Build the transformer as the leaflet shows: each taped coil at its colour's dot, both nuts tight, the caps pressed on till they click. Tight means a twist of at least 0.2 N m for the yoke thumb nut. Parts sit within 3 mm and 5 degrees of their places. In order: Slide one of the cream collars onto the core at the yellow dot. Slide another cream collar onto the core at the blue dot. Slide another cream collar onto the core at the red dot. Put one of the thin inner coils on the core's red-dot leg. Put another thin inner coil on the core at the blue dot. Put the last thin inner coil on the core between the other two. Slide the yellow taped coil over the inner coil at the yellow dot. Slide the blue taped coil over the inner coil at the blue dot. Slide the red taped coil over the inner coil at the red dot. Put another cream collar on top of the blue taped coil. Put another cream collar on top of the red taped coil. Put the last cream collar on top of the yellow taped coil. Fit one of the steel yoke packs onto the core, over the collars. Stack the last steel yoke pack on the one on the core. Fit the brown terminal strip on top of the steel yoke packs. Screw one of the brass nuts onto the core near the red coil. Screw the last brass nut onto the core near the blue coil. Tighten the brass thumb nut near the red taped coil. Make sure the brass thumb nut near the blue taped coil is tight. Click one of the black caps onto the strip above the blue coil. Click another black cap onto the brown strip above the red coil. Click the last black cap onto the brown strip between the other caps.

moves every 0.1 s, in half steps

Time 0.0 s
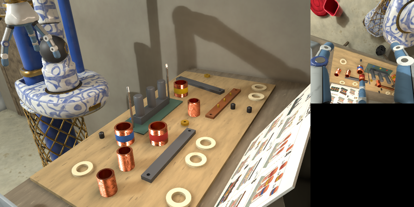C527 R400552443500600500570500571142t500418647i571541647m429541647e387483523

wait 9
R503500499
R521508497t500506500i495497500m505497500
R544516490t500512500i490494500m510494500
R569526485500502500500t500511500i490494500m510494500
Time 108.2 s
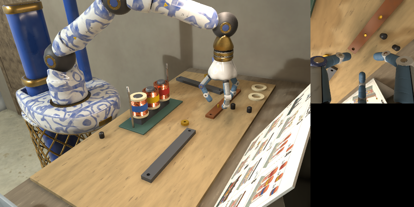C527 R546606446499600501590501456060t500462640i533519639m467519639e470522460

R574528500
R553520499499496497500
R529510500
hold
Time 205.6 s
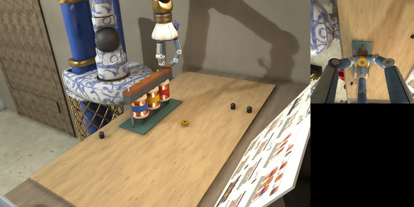C527 R500581485499600500548500412021t500482647i517509646m484509647e445483533

R501500498498612499500
R499500497498612499500
R499498497500612500500
R499500497501612498500
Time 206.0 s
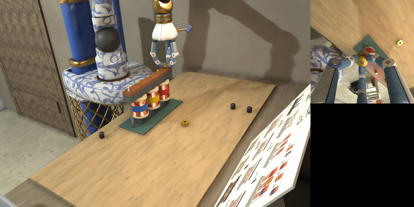C527 R500581485499600500468500405021t500481647i516509646m483509647e445483532

R498500499498612499500
R498498499500612500500
R499500497500610500500
R498500499500612500500i486494493m515492492
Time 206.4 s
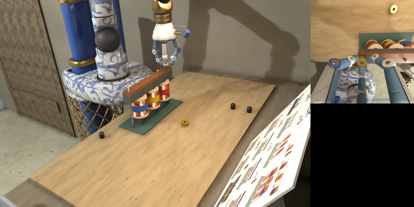C527 R500581485500600501405500468021t500481647i516510646m483508647e445483533

R500498500500612500500
R500500500500612500500
R498500499500604500500
R498498499499568502500
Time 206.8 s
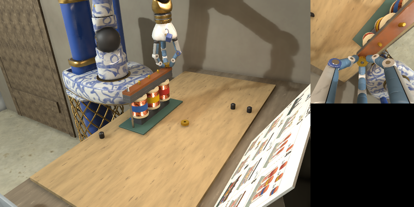C527 R500581485501600501410500543021t500482647i516510646m483509647e445483533

R500500500499526502500
R500500500500504500500t500510495i489494494m514494493
Rt500508497i491496496m512495495
hold
Rt500506497i492496496m509496496
Rt500502499i497499499m503498499
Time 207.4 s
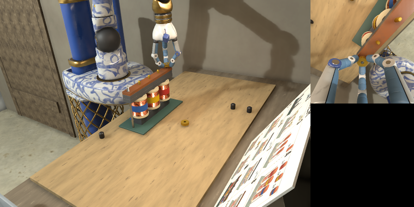C527 R500581485500600500412500547022t500482647i516510646m483510647e445483533

R498500499500490500500t500499500i501500500m499500500
R498500499500452500500t500499500i501501500
R500500500500412500500t500498500i502501500m499501500
R500500500500390500500t500498500i502501500m499502500
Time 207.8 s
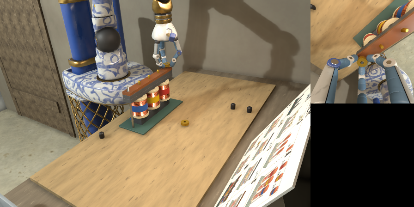C527 R500581485500600501401500515026t500479647i518511647m481510648e445483533

R500498500500386500500t500495499i505502500m496504499
R500498500500386500500t500495500i504502500
R500500500500388500500m497502499
R500500500500388500500
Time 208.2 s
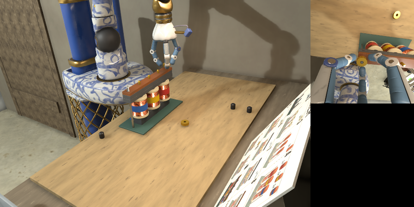C527 R500581485500600500422500438036t500474647i522513647m477513647e445483533

R500500500500386500500
R500500500500386500500
R500500500500388500500
R500500500500386500500
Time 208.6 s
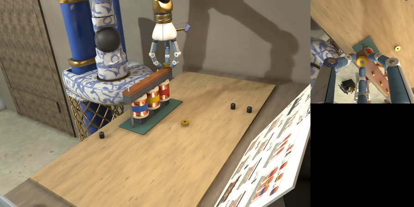C527 R500581485499600500484500401036t500474647i522513647m477514647e445483533

R500500500500388500500
R500500500502388501500
R500498500502388501500
R500500500500386500500
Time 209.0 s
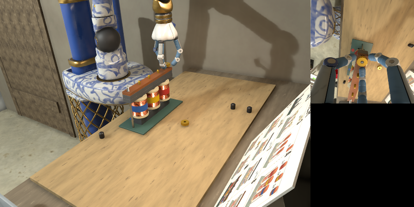C527 R500581485500600500570500429037t500474647i522513647m477514647e445483533

R500500500500388500500
R500500500500388500500
R500500500500388500500
R500500500500388500500
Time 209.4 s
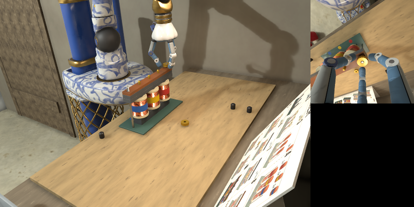C527 R500581485500600500600500494037t500474647i522513647m477514647e445483533

R500498500500388500500
R500498500500386500500
R500500500500388500500
R500500500499386502500
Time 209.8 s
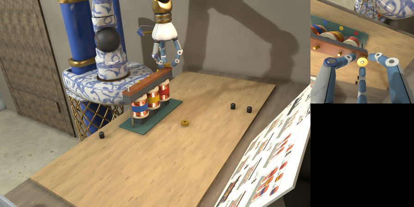C527 R500581485501600500565500576037t500474647i522513647m477514647e445483533

R498500499500386500500
R500500500500386500500
R500500500500388500500
R500500500498388499500
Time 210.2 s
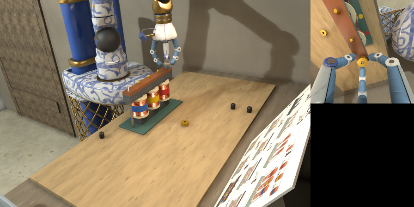C527 R500581485500600500487500599037t500474647i522513647m477514647e445483533

R500498500498396499500
R500498500500434500500
R500500500500474500500
hold
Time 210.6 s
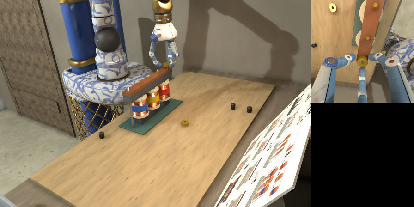C527 R500581485500600500440500580037t500474647i522513647m477514647e445483533

hold
R500500500500502500500t500504500i497498500m502498500
Rt500506500i495497500m504497500
R500500500500504500500t500506500
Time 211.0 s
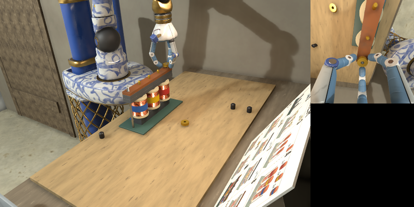C527 R500581485501600500441500581031t500477647i520512647m479512647e445483533

R500498500500506500500t500506500i495497500m504498500
R498498499500510500500t500506500i495497500m504498500
R500500500500520500500t500501500i499500500m504498500
R500500500500554500500t500503498i496498498m502499499
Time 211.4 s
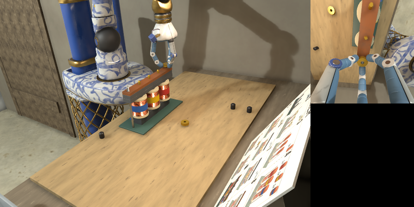C527 R500581485501600500448500585024t500481648i518510648m482511647e445483533

R500500500500588500500t500507496i491495495m507495496
R500500500500606500500t500511495i486493493m511492494
R500500500500610500500t500512495i484492492m513491493
R500500500500614500500
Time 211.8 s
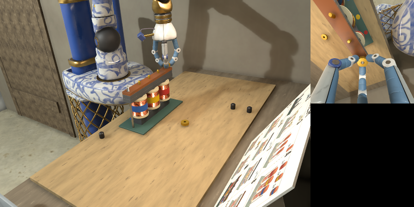C527 R500582485500600499518501598022t500482647i517509647m483510646e445483533

R500498500500612500500
R500498500501610498500
R502498501501610498500
R502498501500612500500
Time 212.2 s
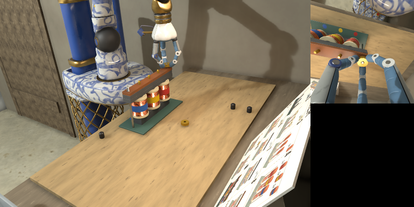C527 R500582485500600500584500554022t500482647i517509647m483510646e445483533

R501500498500612500500
R501500498500612500500
R501498498500612500500
R501498498500612500500
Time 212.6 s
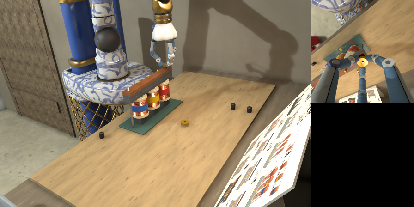C527 R500582485499600500597500475021t500482647i517509647m484510646e445483533

R501500498501612498500
R501500498501612498500m511491494
R501498498500612500500
R501498498500612500500
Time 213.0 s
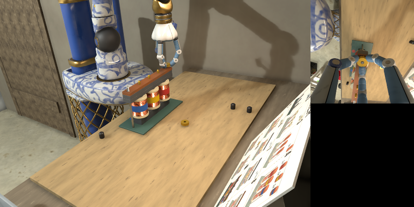C527 R500582485500600500548501412021t500482647i517509647m483509646e445483532

R499500497500612500500
R499500497500610500500
R499498497500612500500
R499498497497610501500
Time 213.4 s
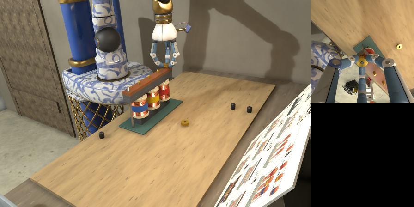C527 R500582485500600501468501405021t500482647i516509647m483509646e445483532

R498500499497610501500
R498500499500612500500
R498498499500614500500
R498498499500612500500
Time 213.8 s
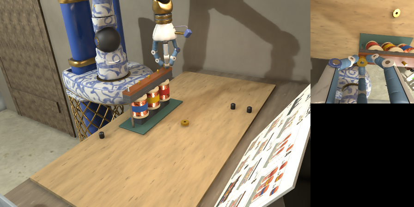C527 R500582485500600501409500459021t500482647i516509647m483509646e445483532

R498500499500612500500
R498500499500612500500
R500498500499604502500i487493493m513492493
R500498500499566502500
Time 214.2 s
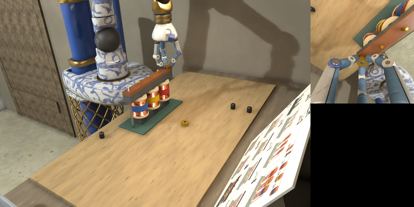C527 R500582485500600500407500537021t500482647i516509647m482509646e445483532

R500500500500526500500
Rt500511495i489493494m511493494
Rt500509496i491494496m509494496
Rt500507497i493496497m507496497
R500498500500498500500t500502499i497499499m502498499
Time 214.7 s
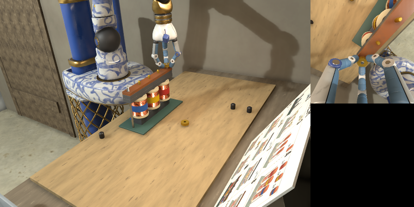C527 R500582485500600500412500547022t500482647i516509647m482510647e445483533

R500498500500490500500t500499500i500500499m499500500
R500500500500452500500t500499500i501500500m499500500
R500500500500410500500t500498500i501500500m499501500
R500500500500392500500t500498500i502501500m499501500
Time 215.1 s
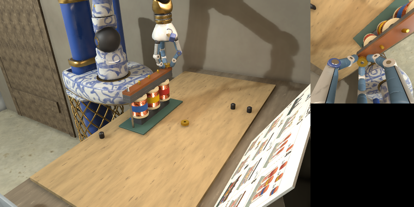C527 R500582485500600500403500525026t500480647i518511647m481510647e445483532

R500500500500388500500t500494499i505503499m496503499
R500500500500388500500m496503500
R500500500500388500500i504502500m498502500
R500500500500388500500
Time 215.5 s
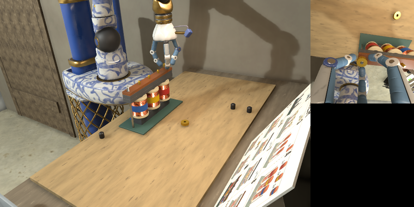C527 R500582485500600500416500445035t500474646i522513646m477513647e445483532

R500498500500388500500
R500498500500386500500
R500500500500388500500
R500500500500386500500
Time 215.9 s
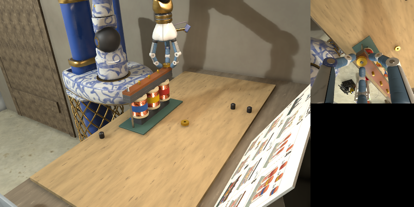C527 R500582485500600500494500400037t500474646i523513647m477513647e445483532

R498500499502388501500
R498500499502388501500
R500500500500388500500
R500500500500388500500
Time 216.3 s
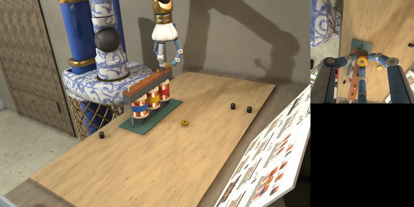C527 R500582485500600500562500422037t500474646i523513647m477513647e445483532

R499500502500388500500
R500500500500388500500
R500498500500386500500
R500498500500386500500
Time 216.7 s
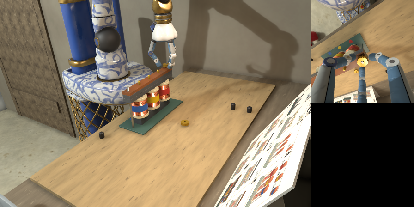C527 R500582485500600500600500504037t500474646i523513647m477513647e445483533

R500500500500388500500
R500500500500388500500
R500500500500388500500
R500500500500386500500
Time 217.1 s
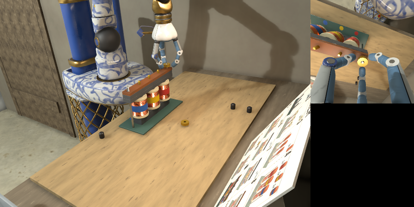C527 R500582485500600500565500576037t500474646i523513647m477513647e445483533

R500500500500386500500
R500500500500388500500
R500500500498388499500
R500498500498388499500
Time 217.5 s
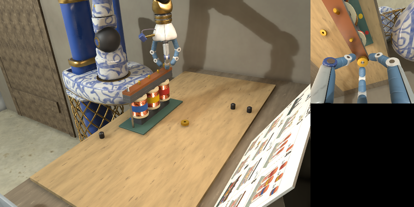C527 R500582485501600500487500599037t500474646i523513647m477513647e445483533

R500498500500396500500
R500500500500432500500
hold
R499500502500496500500
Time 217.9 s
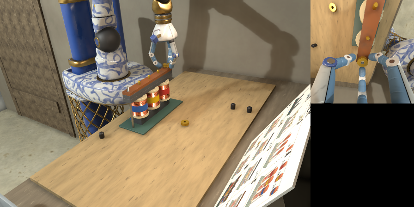C527 R500582485501600500440500580037t500474646i523513647m477513647e445483533

hold
Rt500502500i498499500m502499500
Rt500504500i496498500m504498500
R500498500500502500500t500504500i496498500m504498500
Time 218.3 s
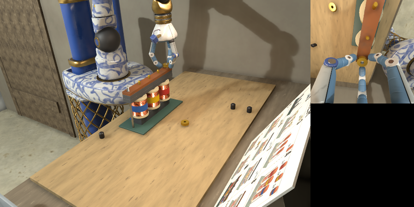C527 R500582485501600500440500580031t500476646i521512647m480512647e445483533

R501498498500504500500t500504500i496498500m504498500
R500500500500506500500t500504500i496497500m504498500
R498500499500510500500t500504500i496497500m504497500
R500500500500518500500t500504500i498499500m501500500
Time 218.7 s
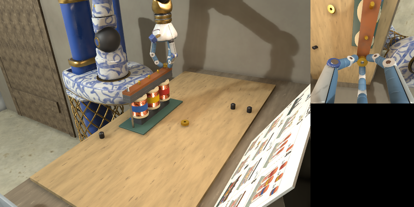C527 R500582485501600500446500584024t500480647i518510647m482510647e445483533

R500500500500552500500t500502499i496498498m504498498
R500500500500590500500t500505497i491496495m510494495
R500500500500608500500t500509496i486493493m513491493
R500500500500612500500t500510496i485493493m514491493
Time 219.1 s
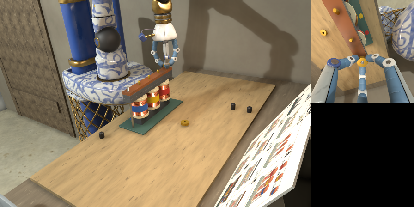C527 R500582485501600500507500600022t500481646i517509646m484510646e445483533

R500500500500612500500i486494493m513491493
R500500500500610500500t500509496
R501500498500612500500
R501498498500612500500
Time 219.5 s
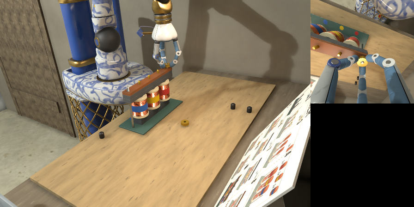C527 R500582485500600499578500562022t500482646i517509646m484510646e445483533

R501498498500612500500
R501500498500610500500
R501500498500612500500
R501498498500610500500
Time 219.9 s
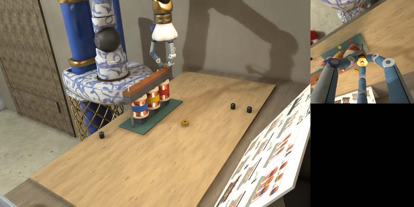C527 R500582485500600499599500485022t500481646i517508646m484510646e445483533

R500498500500612500500
R498500499500610500500
R499500497501612498500
R501500498501612498500
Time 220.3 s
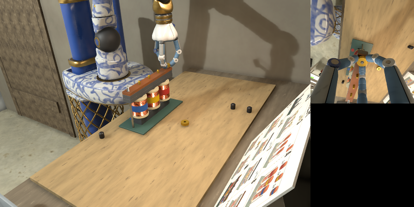C527 R500582485500600500557500418022t500481646i517508646m484509646e445483532

R500500500500612500500i486496493m512491493
R500498500500612500500
R500498500500614500500
R498500499498612499500
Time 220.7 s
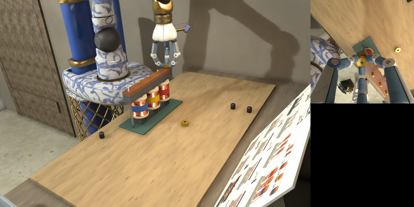C527 R500582485500600501478501403022t500481646i516509646m483509646e445483532

R498500499500610500500
R498498499500612500500
R500498500500612500500
R500498500500612500500t500510495i488495494m513493493
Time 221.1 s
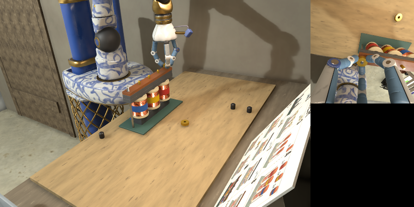C527 R500582485500600501413501450022t500481646i516509646m483509646e445483532

R500500500500612500500
R500500500499610502500
R498498499499612502500
R498498499500604500500
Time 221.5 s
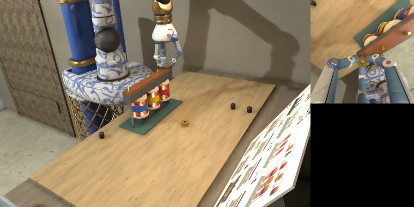C527 R500582485500600501404500529022t500481646i516509646m483509646e445483532

R500498500500564500500
R500498500500524500500
hold
hold
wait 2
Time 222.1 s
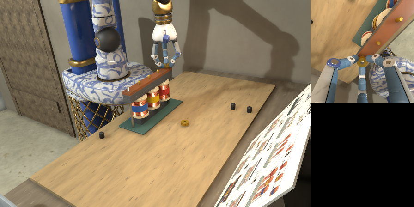C527 R500582485500600501412500547022t500482646i516509646m483509646e445483532

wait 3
Rt500505498i494497498m507496497
R498496499t500499500i499500500m501500500
Ri501500500m499500500
R500498500t500499500i501501500m499501500
Rt500498499i502501499m499501499
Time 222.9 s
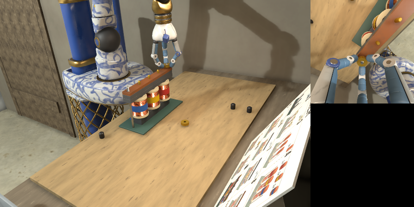C527 R500582485500600501412500547025t500480646i518510646m481510647e445483532

Ri502502499m498501499
Rt500497500i503502500m497501500
Rm497502500
Rt500497501i503501501
hold
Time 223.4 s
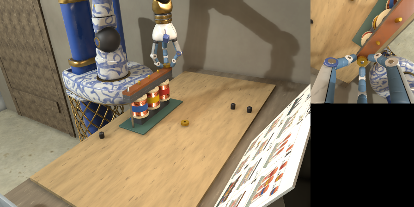C527 R500582485500600501412500547033t500476646i521512646m478512646e445483532

R500488500
R500466500
R501454491500494500500
R505454474500480500500t500499500
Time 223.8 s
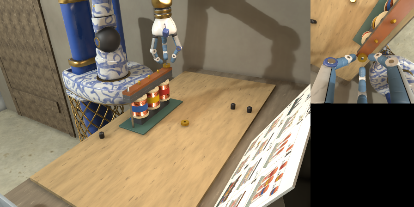C527 R500576485501600501411500545035t500475646i522512647m478513646e444483534

R513462454500456500500
R518476435500430500500
R520492425500416500500
R519504422500412500500
